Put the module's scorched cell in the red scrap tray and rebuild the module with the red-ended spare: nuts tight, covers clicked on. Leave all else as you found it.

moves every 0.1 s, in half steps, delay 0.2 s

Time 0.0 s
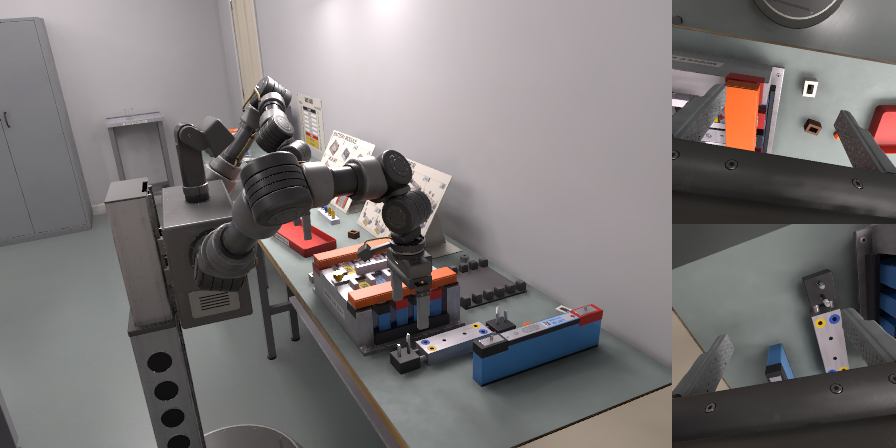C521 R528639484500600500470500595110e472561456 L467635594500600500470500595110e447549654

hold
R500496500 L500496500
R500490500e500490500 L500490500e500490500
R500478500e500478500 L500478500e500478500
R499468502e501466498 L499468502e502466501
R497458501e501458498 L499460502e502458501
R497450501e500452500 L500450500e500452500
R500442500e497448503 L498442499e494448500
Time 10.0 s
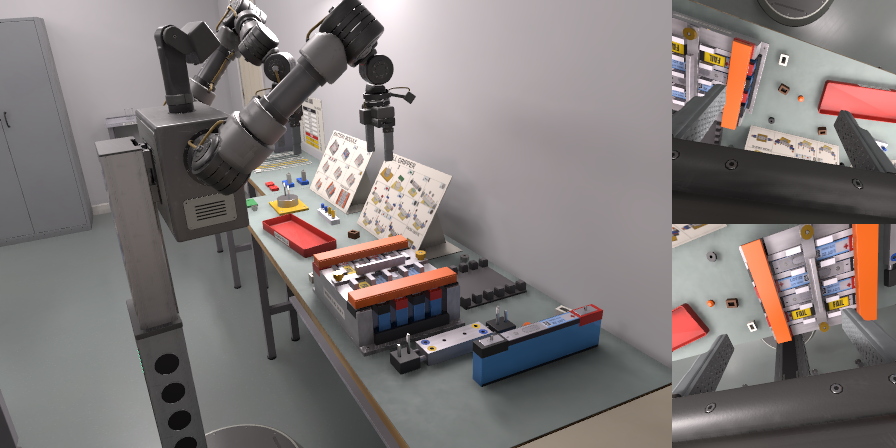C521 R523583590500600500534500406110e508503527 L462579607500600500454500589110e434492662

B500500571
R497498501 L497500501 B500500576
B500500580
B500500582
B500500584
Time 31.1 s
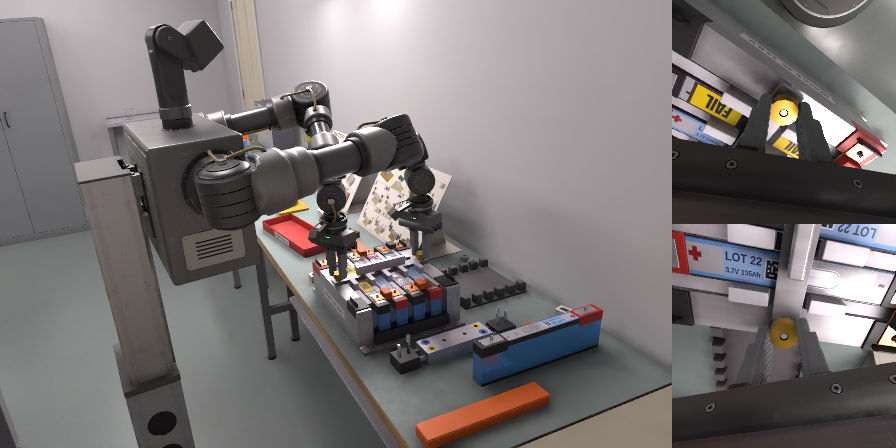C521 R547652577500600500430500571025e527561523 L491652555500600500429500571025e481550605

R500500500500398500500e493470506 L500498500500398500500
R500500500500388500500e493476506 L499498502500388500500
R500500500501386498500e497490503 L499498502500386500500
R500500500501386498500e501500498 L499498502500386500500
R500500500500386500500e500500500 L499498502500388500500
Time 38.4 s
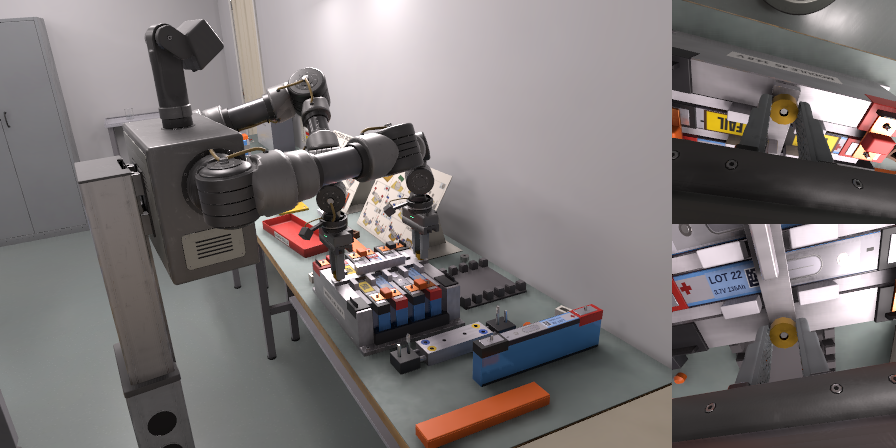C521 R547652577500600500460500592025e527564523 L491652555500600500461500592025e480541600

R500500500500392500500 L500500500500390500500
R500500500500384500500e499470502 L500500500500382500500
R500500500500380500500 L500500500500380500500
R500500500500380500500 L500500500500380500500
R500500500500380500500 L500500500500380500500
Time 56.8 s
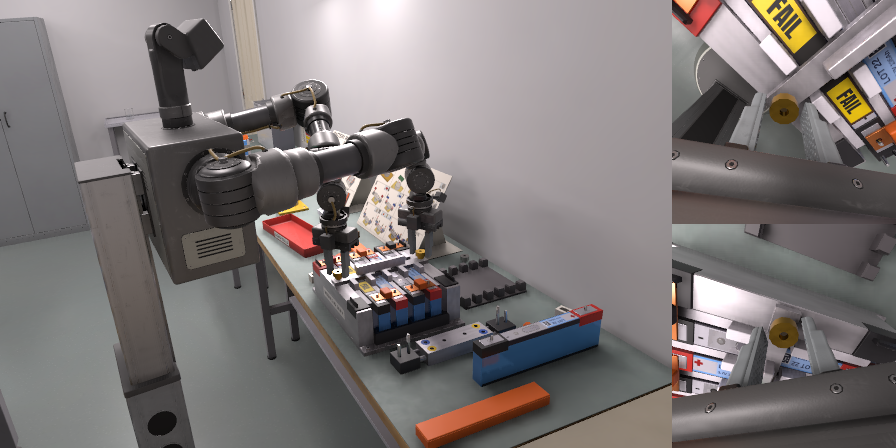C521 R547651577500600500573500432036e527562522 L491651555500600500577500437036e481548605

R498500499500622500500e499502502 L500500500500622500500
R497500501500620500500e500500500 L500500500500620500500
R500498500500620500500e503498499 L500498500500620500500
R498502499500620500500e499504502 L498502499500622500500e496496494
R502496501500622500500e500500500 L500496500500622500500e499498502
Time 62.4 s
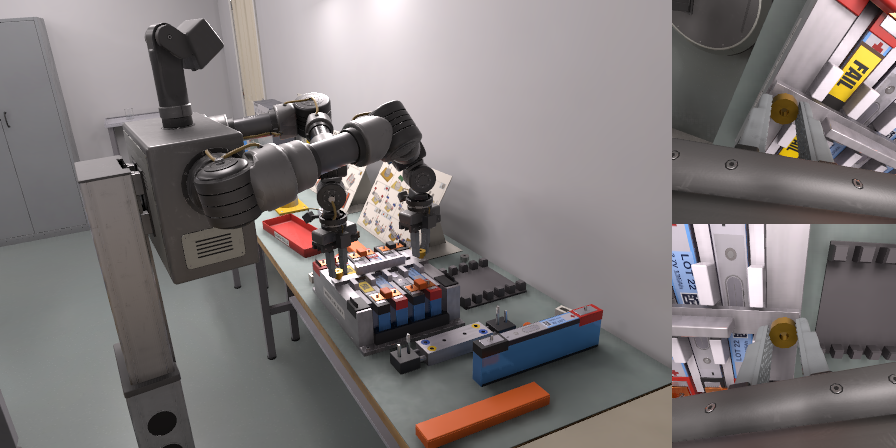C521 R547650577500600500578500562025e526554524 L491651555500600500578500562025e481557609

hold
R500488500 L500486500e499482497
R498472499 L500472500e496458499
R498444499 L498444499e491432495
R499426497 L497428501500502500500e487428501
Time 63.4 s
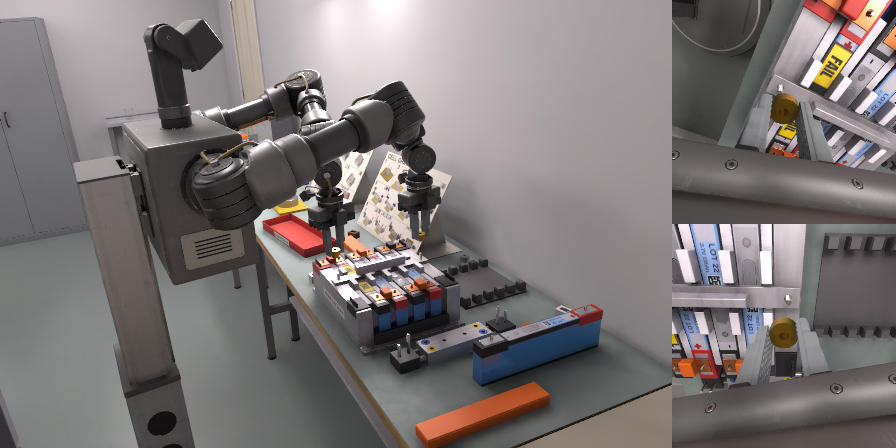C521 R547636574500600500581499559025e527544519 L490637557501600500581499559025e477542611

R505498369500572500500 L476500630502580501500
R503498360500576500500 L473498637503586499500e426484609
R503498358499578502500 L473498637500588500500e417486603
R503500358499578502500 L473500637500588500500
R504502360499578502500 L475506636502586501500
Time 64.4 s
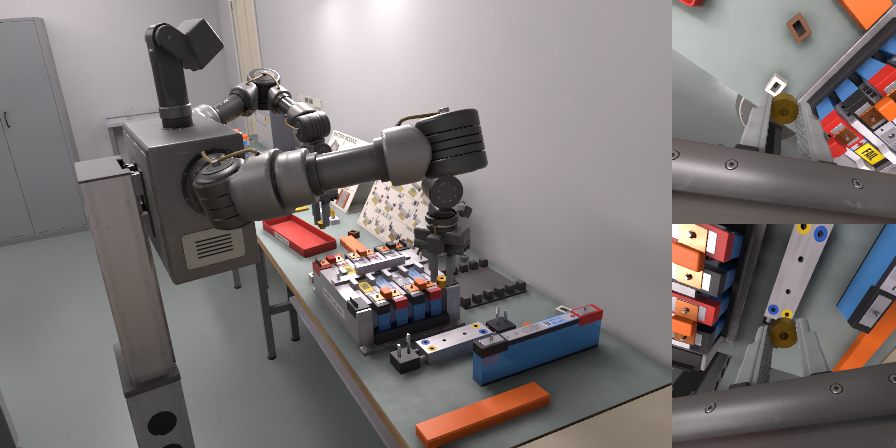C521 R550639508500600501579501439025e543547455 L479643623500600499570500429025e442542658

R506618391500560500500 L489620567503544499500e475598525
R505618420500544500500 L495616535501524498500e492602510
R502616449500526500500 L499608513
R500598478501512498500 L502580501501502498500
R498580493 L503550499
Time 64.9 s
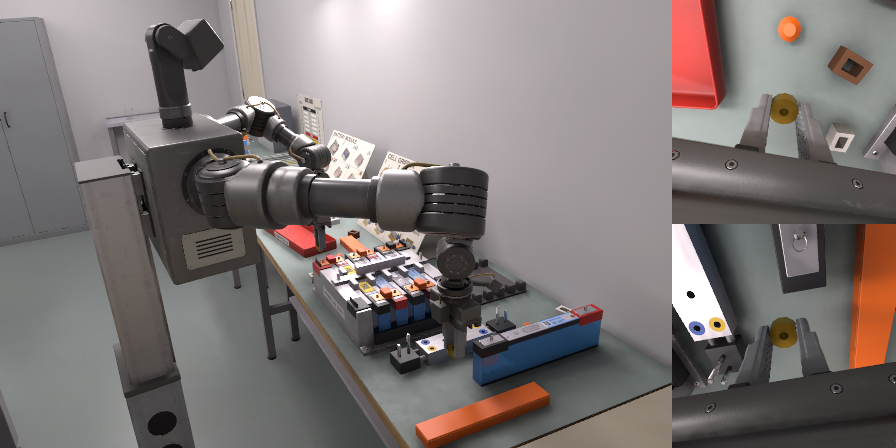C521 R551666481500600500540500408025e538563432 L475671641499600500537500407025e433564667

R499546502 L503522497
R500522500 L501510498
R500506500500500500500
hold
L501500498
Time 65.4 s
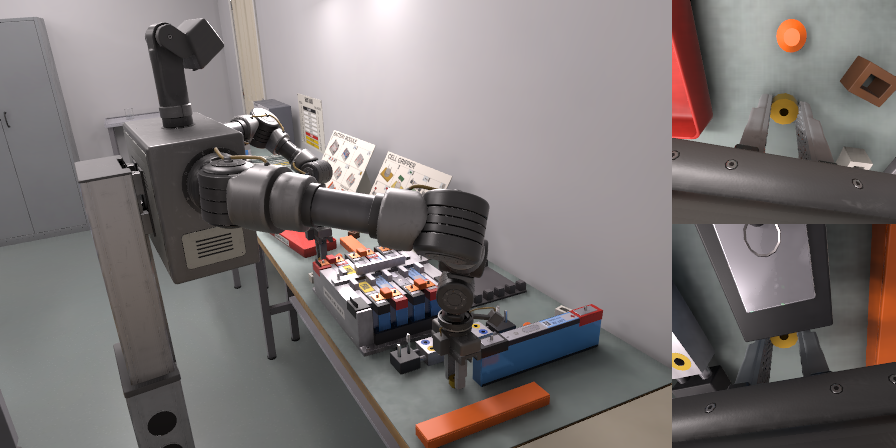C521 R551681480500600500537500407025e538573433 L476681641500600500537500407025e435573666

L501500498
hold
R499500502500500500513 L500500500500500500513
L500500500
hold
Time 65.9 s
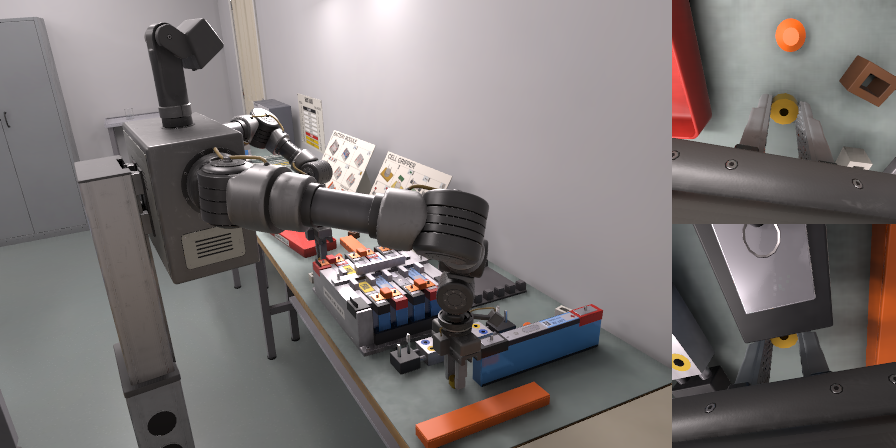C521 R551681480500600500537500407025e538574433 L476681641500600500537500407025e435573666

hold
R498490499 L498490499
R498474499 L498474499
R500446500 L500444500
R500414500 L500414500
R496392511500500500490 L499392487500500500506
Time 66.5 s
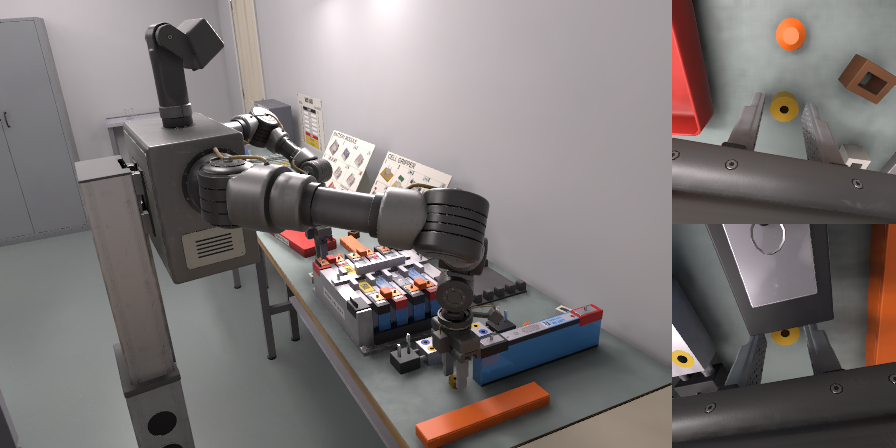C521 R550679480500600500537500407038e538572433 L476679641500600500537500407038e434572666

R489382530e501430503 L495382468e494422500
R478380556e509426531 L493382441e505420491
R469382587e517426562 L490388415e523422479
R459402611e522422594 L491408407
R454430626e522430622 L491438417
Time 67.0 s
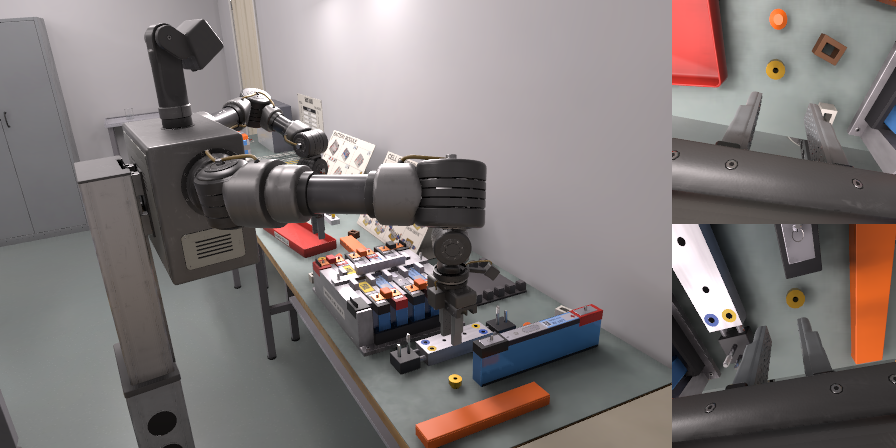C521 R548653485501600501537500407028e538558431 L475653635501600500537500407044e432555667

R452460631e519456636 L493470441
R451484633e513482638 L496490471
R452494636e506494641 L498498489
R451500633e497498636
R449500633e486500636
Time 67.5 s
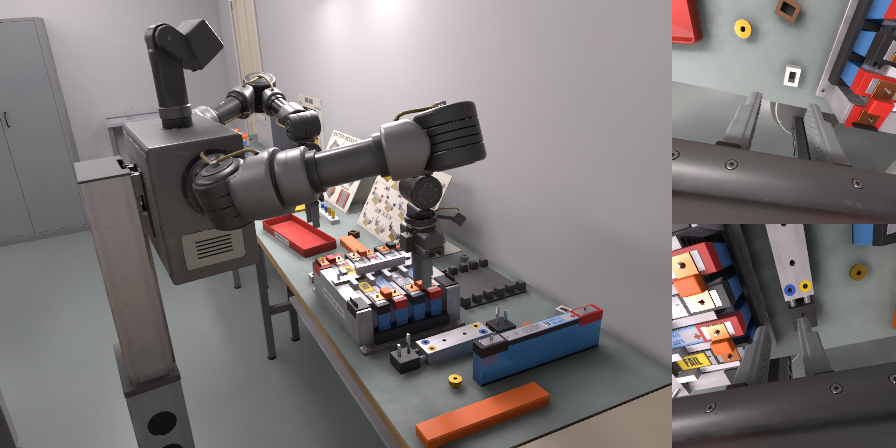C521 R538638515500600500537500407028e543545460 L473639618500600501537500407044e439545661

R450500631
R451498627
R455500622
R461504607
R471510581
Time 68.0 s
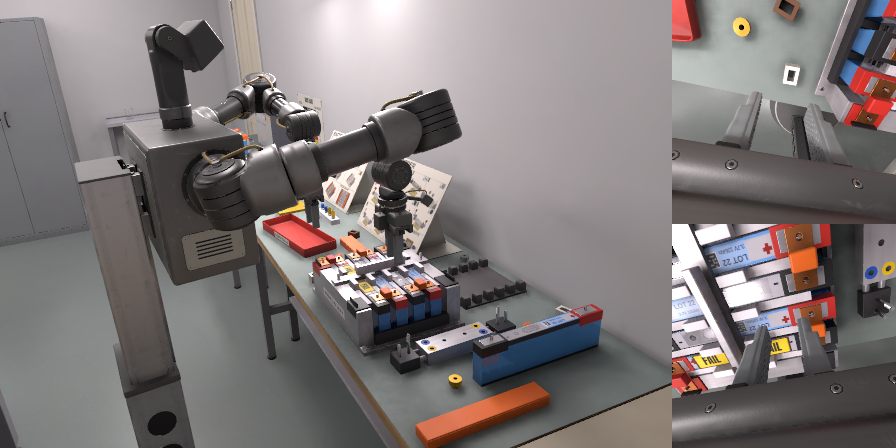C521 R526638548500600500537500407028e539545494 L473639618500600500537500407044e439545661

R481528549
R491556522
R498568506
R500560500
R501536498
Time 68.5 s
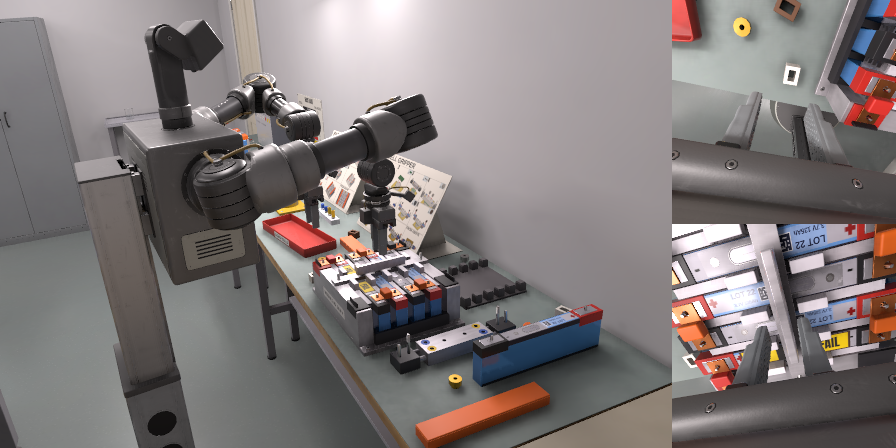C521 R519643566500600500537500407028e533550512 L473639618500600500537500407044e439545661

R500518500
R500506500500500500472
hold
hold
hold
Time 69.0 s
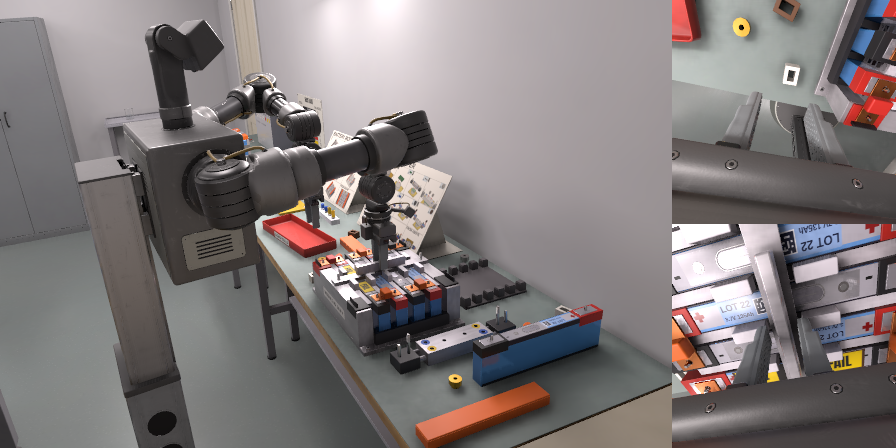C521 R519652566500600500537500407028e533557513 L473639618500600500537500407044e439545661

hold
hold
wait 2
R500482500e497480501
R500462500
R500434500
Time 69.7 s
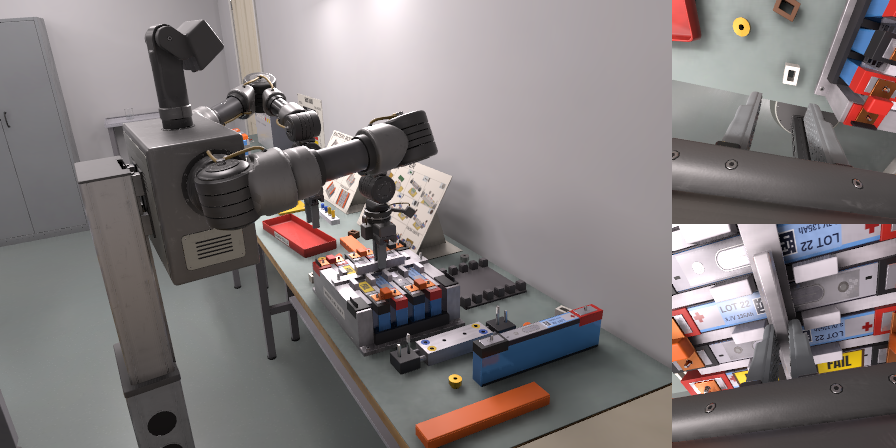C521 R519652566500600500537500407012e533557513 L473639618500600500537500407044e439545661

R500422496
R505436487
R513464473
R527488446
R544496420
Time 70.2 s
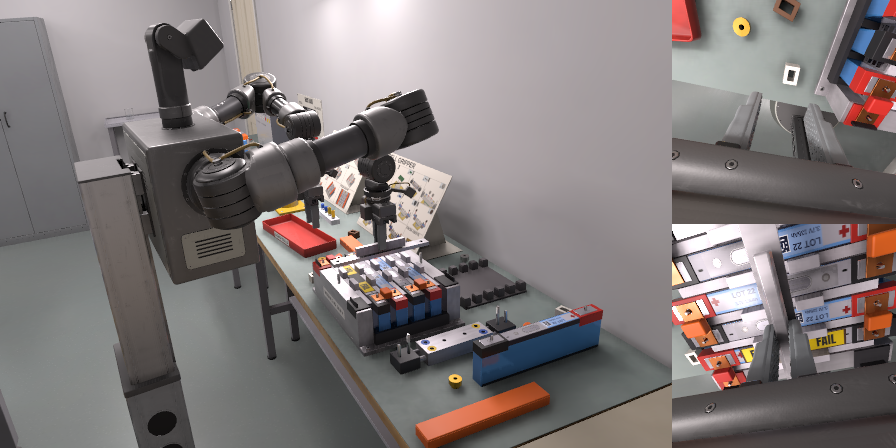C521 R519638565500600500537500407012e533547510 L473639618500600500537500407044e439545661

R555498395500500500500
R561498380e535492381
R564498372e528490371
R563498374500500500500e519492372
R563498374e510496373
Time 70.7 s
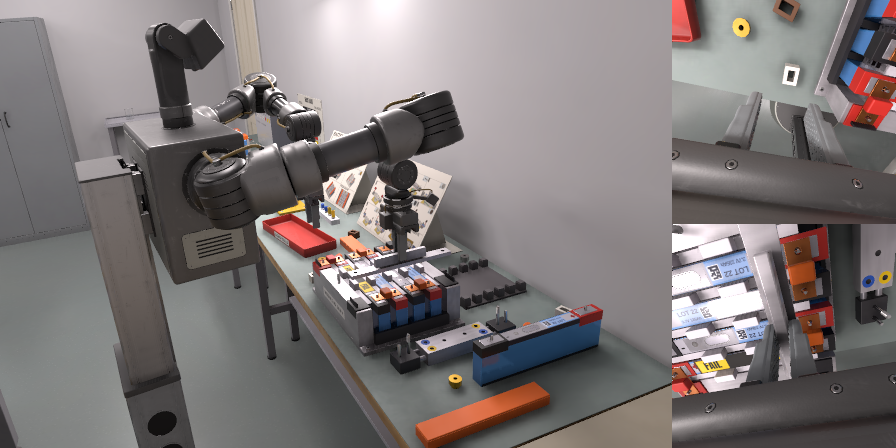C521 R532637542500600500537500407012e540545490 L473639618500600500537500407044e439545661

R565498375e502496372
R565498375 L500500500
R565498375
R565496375
R563498376
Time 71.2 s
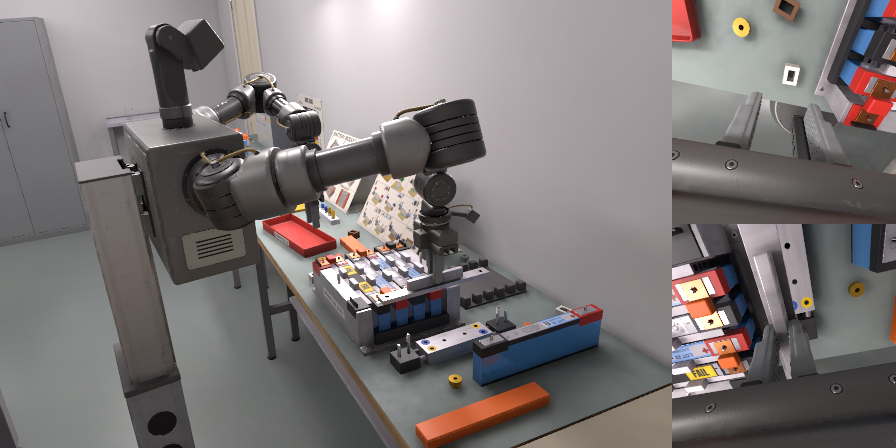C521 R546637514500600500537500407012e543544458 L473639618500600500537500407044e439545661

R562498378e473506404
R562498378e470502416
R564496377e469502424
R565498375e471506435
R564498377
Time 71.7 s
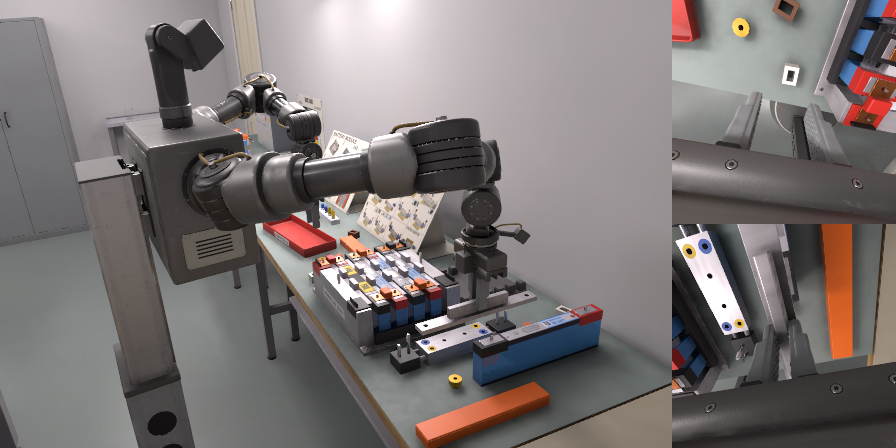C521 R562637483500600500537501407012e537546432 L473639618500600500537500407044e439545661

R565502375
R564520379
R564546377
R559580390e509560499
R553604402e517576513
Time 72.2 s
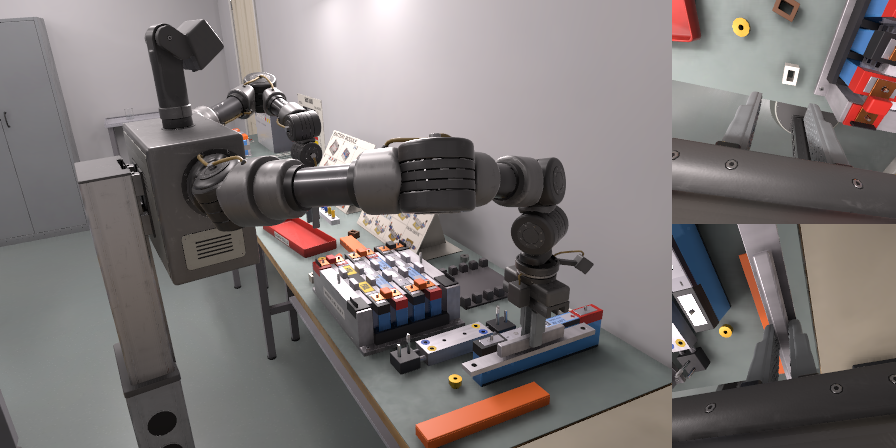C521 R580640448499600501537501407012e531549419 L473639618500600500537500407044e439545661

R537618431e517586524
R523618457e517584528
R510608485
R501594496
R499564504
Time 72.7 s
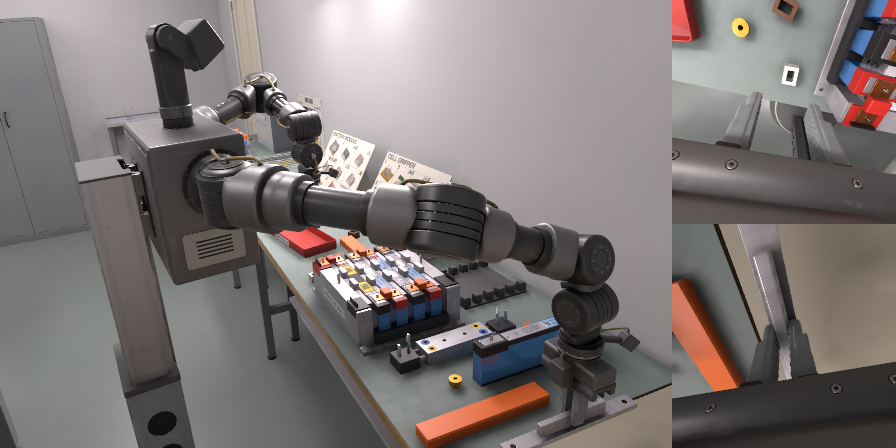C521 R590667429499600500537500407012e534567423 L473639617500600500537500407044e439545661

R498536506
R500512506
R500504504
hold
hold
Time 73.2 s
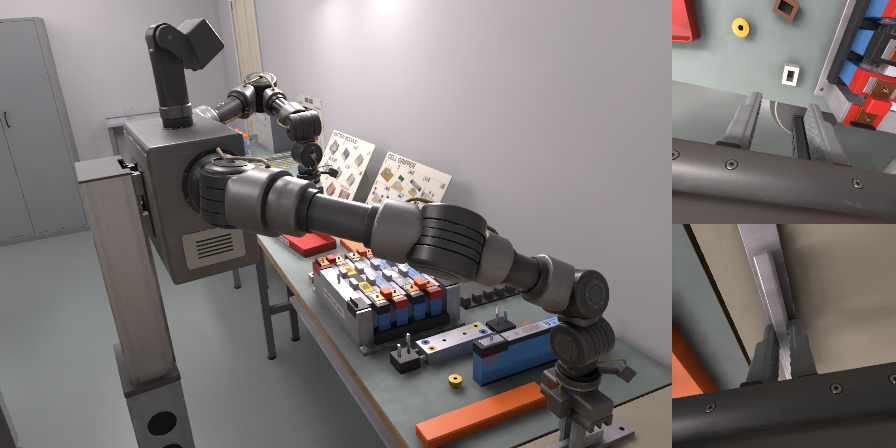C521 R590679429500600500537500407012e536577427 L473639618500600500537500407044e439545661

hold
hold
R499502502500500500516
hold
hold
hold
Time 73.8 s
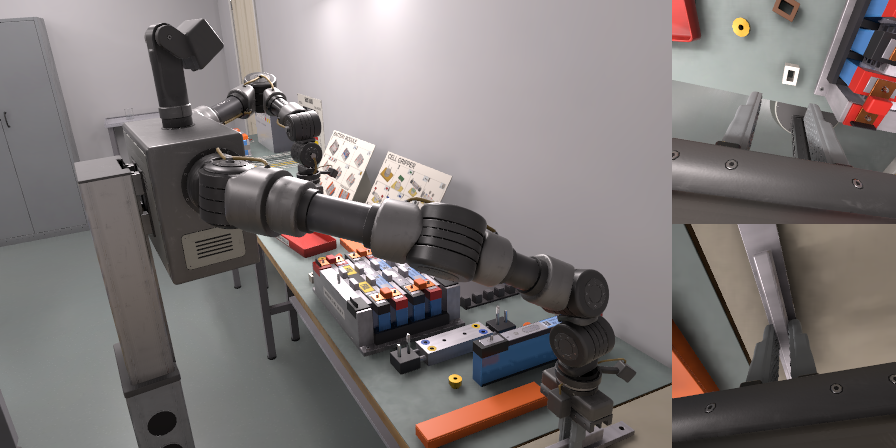C521 R590679429500600500537500407013e536577428 L473639618500600500537500407044e439545661

R501490498 L503500493
R499474497 L507500481
R500444500 L517500457
R500414500 L527498429
R500390500 L539498404
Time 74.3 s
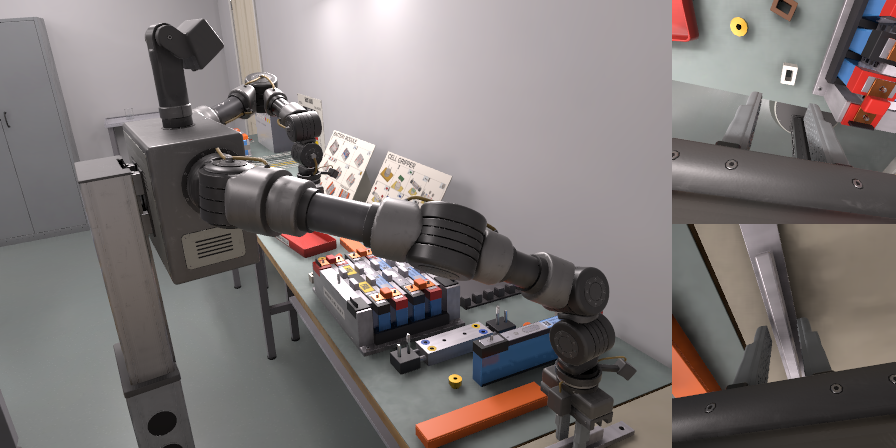C521 R590677429500600500537500407028e536576427 L474639616500600500537500407044e441545660

R498382499 L545500389
R493388508500500500516 L540502395e581498418
R482398525 L533504414
R464422550 L521520446
R445454577 L510548474
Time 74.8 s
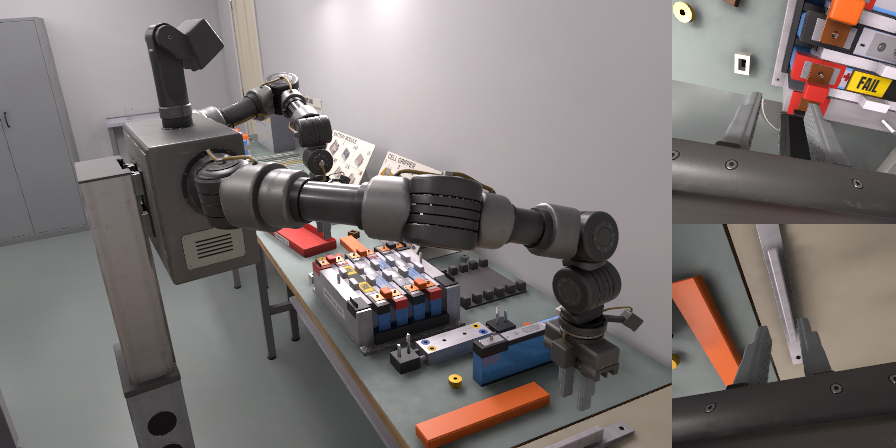C521 R590654430501600500537500407028e532561420 L482639596500600500537500407044e460545644

R431480600e491478490 L503568493
R424494614e500480504 L500572500
R421500617e509484516 L499556502
R419502617e515488527 L500532500
R417502616 L500512500500500500471
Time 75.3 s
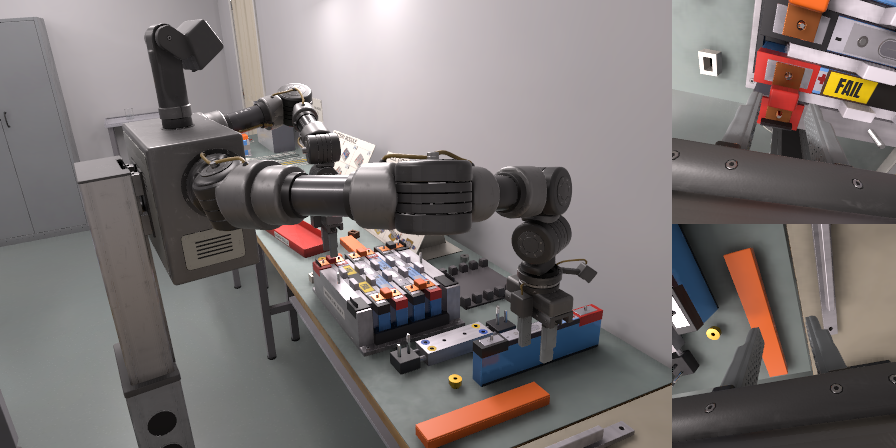C521 R576641449501600500537499407044e529554415 L486651586500600500537500407044e467554637

R419500617e528486556
R418500618e532478568 L499500502
R419500621e535480582
R417502620e535486593
R418502618e533488598
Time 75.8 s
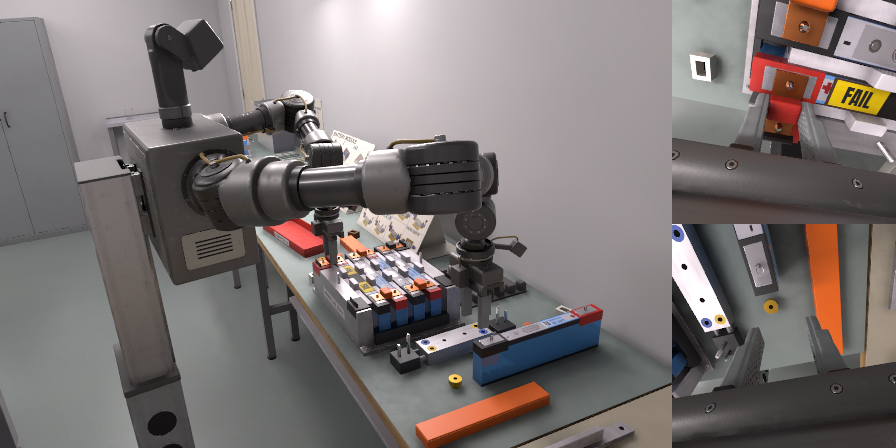C521 R559641475501600500537499407044e535551426 L486655586500600500537500407030e467558637

R418500618
R418500618
R419502617
R421500615e509498632
R427500605e500494622
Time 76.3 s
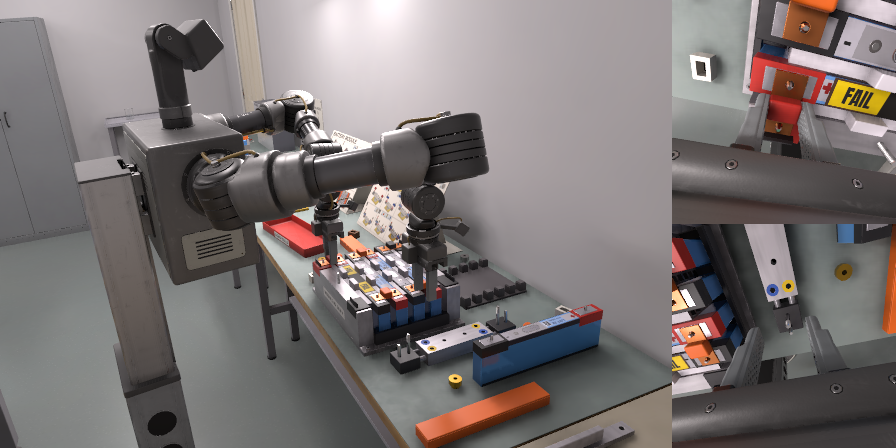C521 R537641507501600500537499407044e543548452 L486655586500600500537500407030e467558637

R440500588e495498603
R457510563e492504576
R476526536e497518546
R488548515
R497566503
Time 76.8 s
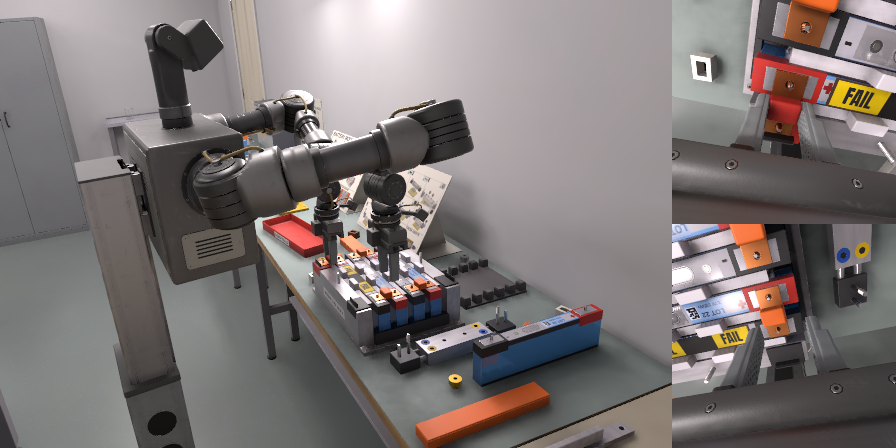C521 R521641531501600500537499407044e543547480 L486655586500600500537500407030e467558637

R500566500
R502544501
R500520500
hold
R500500500500500500471
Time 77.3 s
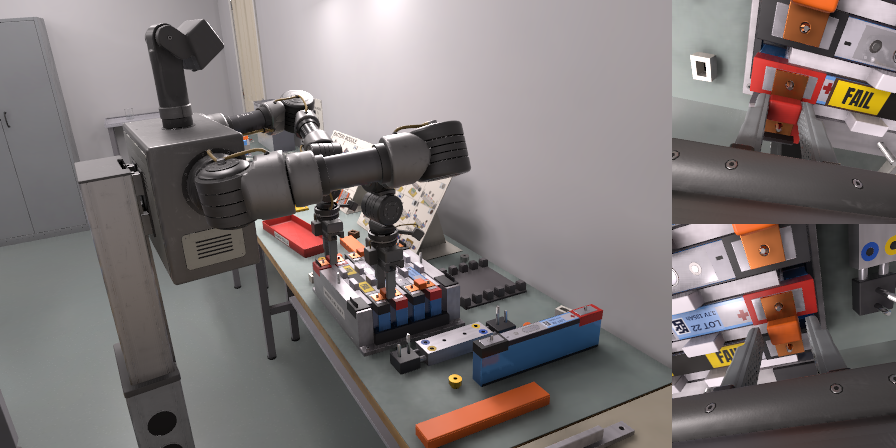C521 R520655533500600500537500407044e543558485 L486655586500600500537500407030e467558637

hold
hold
R500500500
hold
hold
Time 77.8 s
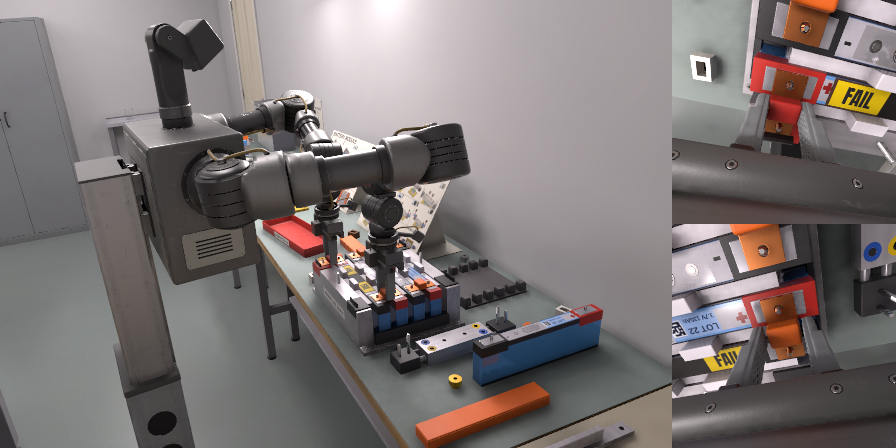C521 R520655533500600500537500407031e543559485 L486655586500600500537500407030e467558637

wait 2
R500482500 L500484500
R500462500 L500462500
R498438499 L500436500
R497426497 L497426501500502500500
R501440485 L491440507500512500500
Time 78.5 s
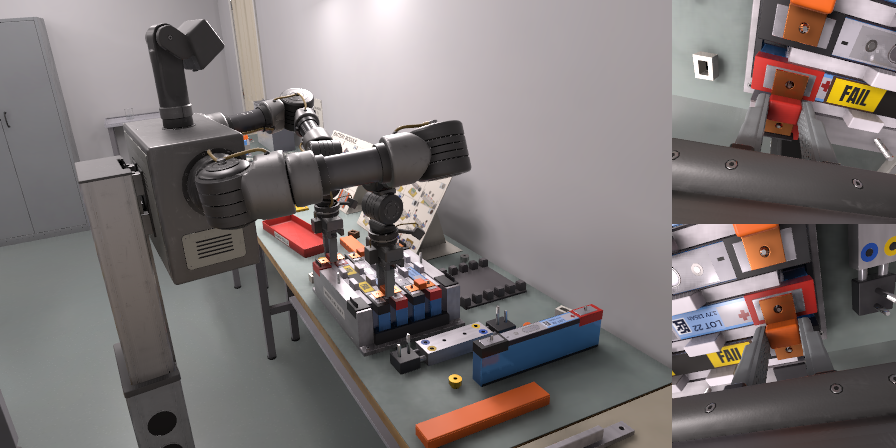C521 R520652533500600500537500407030e543556484 L486652586500600500537500407030e467555637

R507468471 L481468521500526500500
R515490439e505486436 L468490545500552500500e463482539
R523496412e506490406 L455498566500576500500e445486560
R527500386e503498375 L440500584500598500500e426490575
R528502371e494506359 L430500593500608500500e411498581
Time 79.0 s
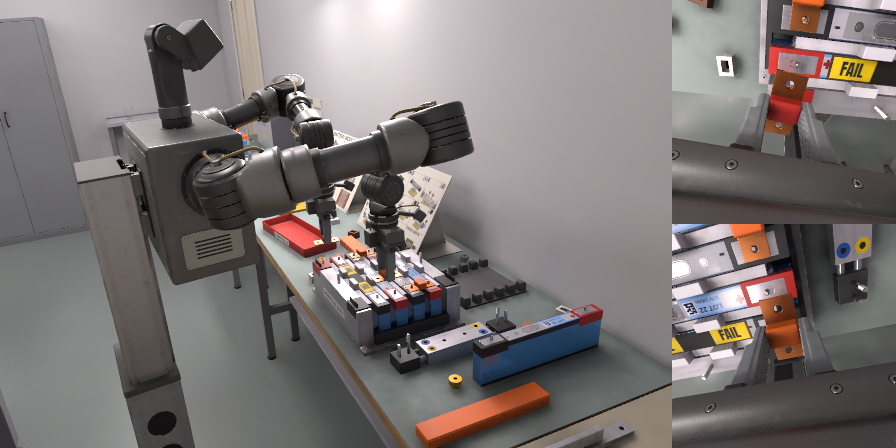C521 R521641527500600500537500407030e543548476 L482641591500600500520500402030e462546641

R529510363500500500500e484514348 L426506598500616500500e400506582
R529526363e473528348 L428522597500614500500e398520576
R529560368e467552359 L437554587500604500500
R528590376e463566374 L446584574502588501500
R524612400e468574411 L464608550502560501500
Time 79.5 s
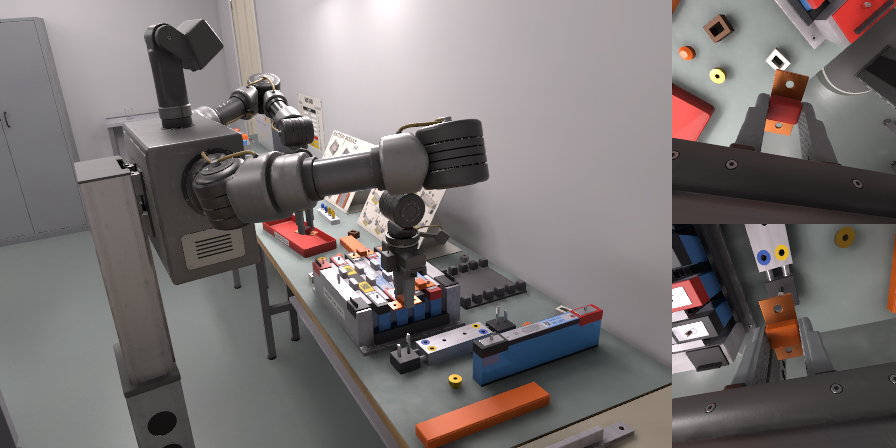C521 R528643496500600501537501407030e541550442 L466643613501600500435500424030e440546661

R520618426 L480616531502536501500
R512620457 L491620513500516500500
R506608483 L499612504
R499586497e505548515 L500590500
R499558502e505530515 L500564500
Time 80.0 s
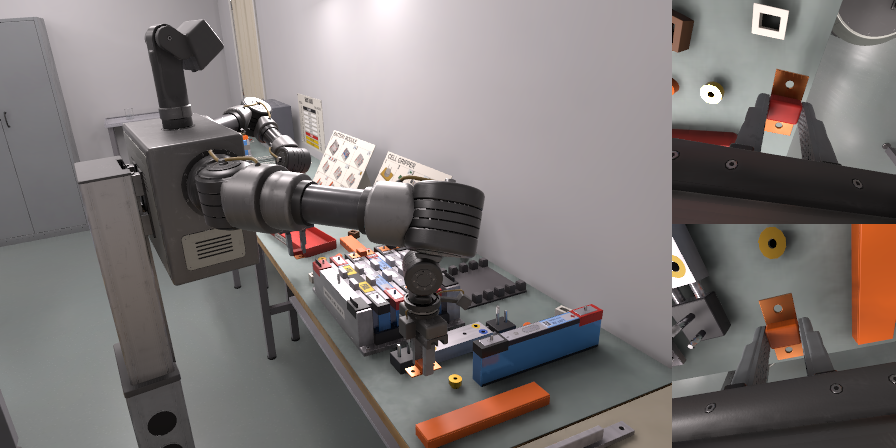C521 R533669473499600500537500407030e534568422 L458668625500600500407500462030e430566668

R499530502e503514510 L500532500
R499514502 L499516497
hold
R499502502
hold
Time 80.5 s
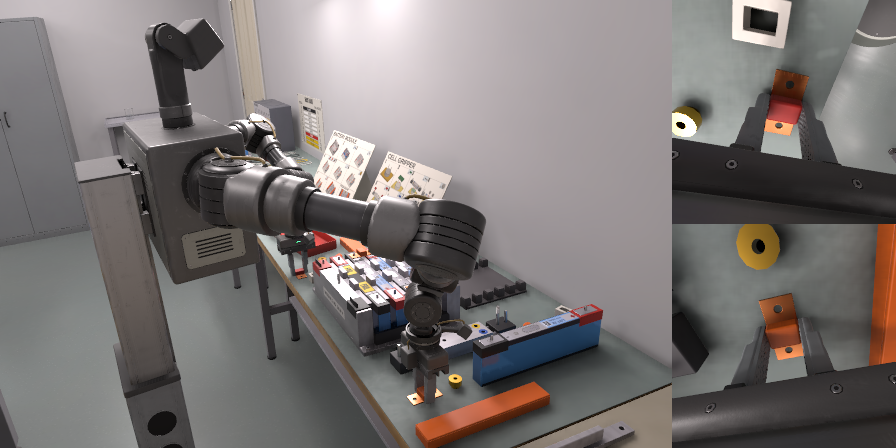C521 R533683473500600500537500407030e535575425 L458682625500600500407500463030e430577667

hold
R499502502500500500514 L502502501500502500514
hold
hold
hold
hold
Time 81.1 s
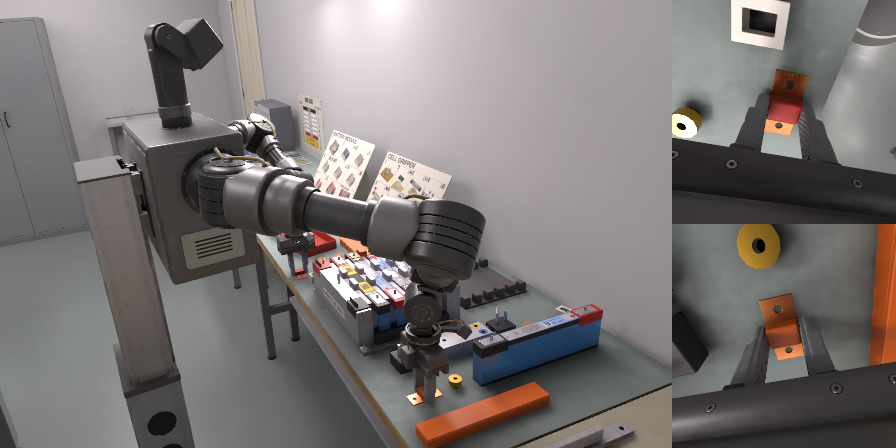C521 R533683473500600500537500407039e535575425 L458682625500600500407500463034e431577667

L499498497
R500490500 L499490497
R500474500 L500474500
R500446500 L500444500
R500414500 L500414500500498500500e497432507
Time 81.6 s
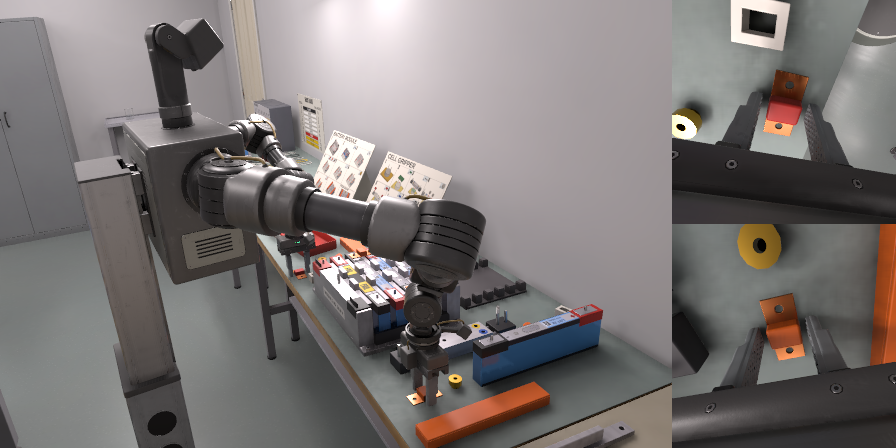C521 R533682473500600500537500407044e535575425 L458682625500600500407500463044e431577667

R500390506500510500484 L503390493500488500484
R498382516500528500500 L509382482500472500500
R497382531500552500500e504428512 L522382466499448502500
R498382549500578500500 L533388448499422502500
R499400564499598502500 L540410436499402502500e563424453
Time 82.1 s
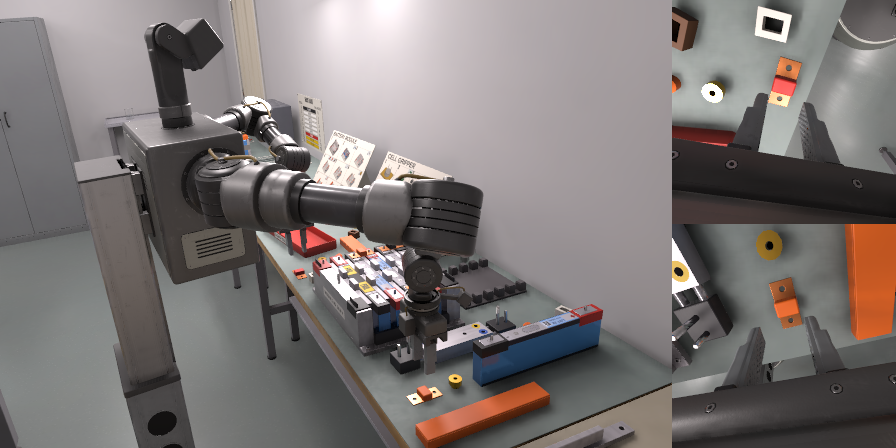C521 R533661474500600500530500405034e533564421 L459661623501600500410501456028e430562668

R498428572499612502500 L544440429499390502500e573444444
R495460573499616502500 L546470425499384502500e575470443
R495482573499616502500 L549490422500382500500e580488437
R498494566499604502500 L547498424500384500500e576498437
R498500555500584500500e516484558 L547500424500384500500e569502437
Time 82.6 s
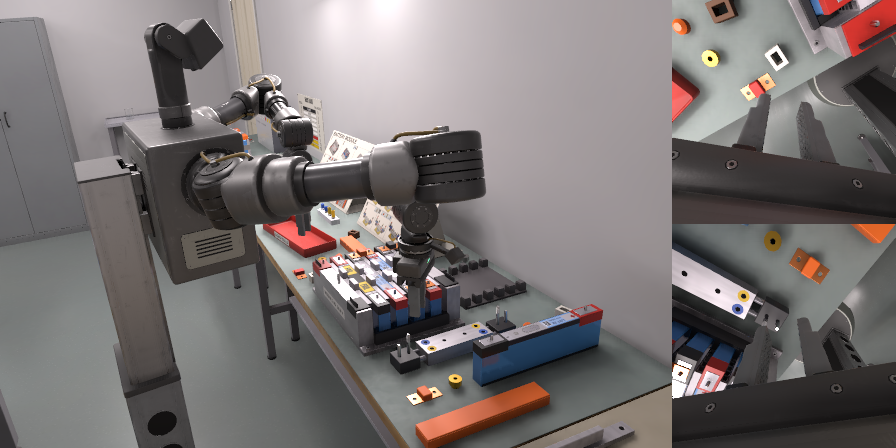C521 R532640489501600500450501413028e538549433 L468642608500600500471500404028e445546657

R498500538500560500500e508480546 L545500423500382500500e566504435
R497500520500534500500e503484525 L545500423500384500500e559504435
R499498508502516501500e501492509 L545498423500384500500e554506433
L547500424500382500500e551510434
L546500425501384498500e547512434
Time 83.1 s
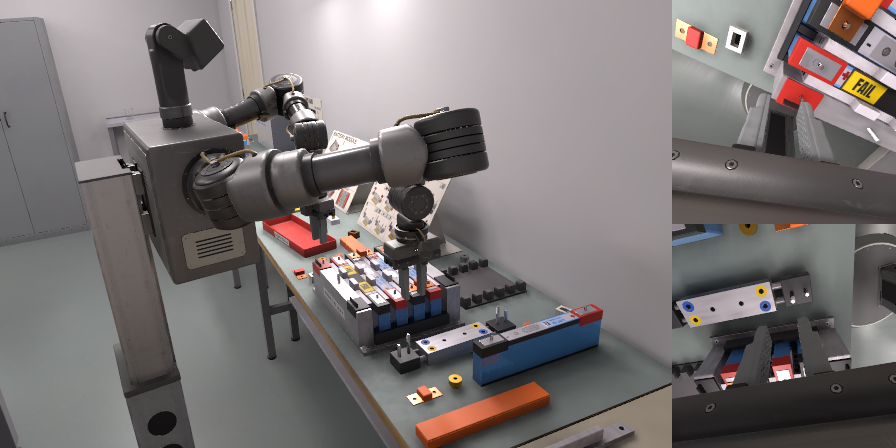C521 R532639501500600500408500461028e541545447 L480641589500600500565500424028e462546641

L545500427501386498500e543498428
L540500434500400500500e535488432
L531498448500420500500e525492445
L520508465498444499500e517512468
L512522481499468497500e512520481
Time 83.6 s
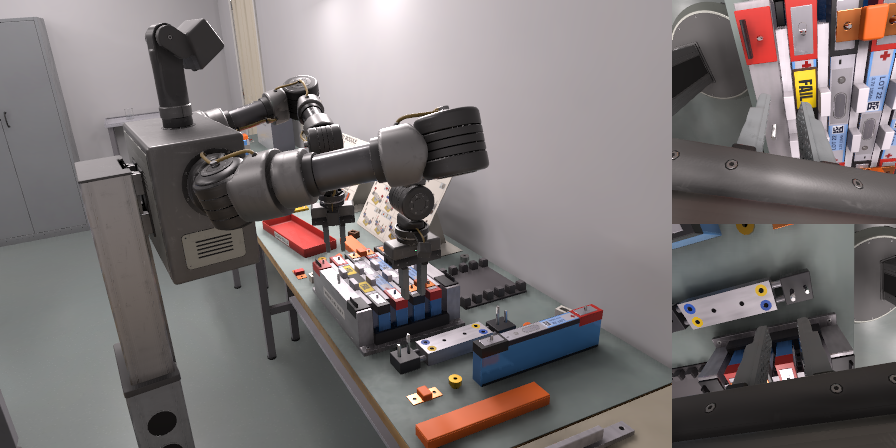C521 R532639501500600501407500463028e541545447 L491641571500600500599500510028e474546623

L504544495e510536491
L500566500500496500500e510552495
L498566499
L500546500
L500522500
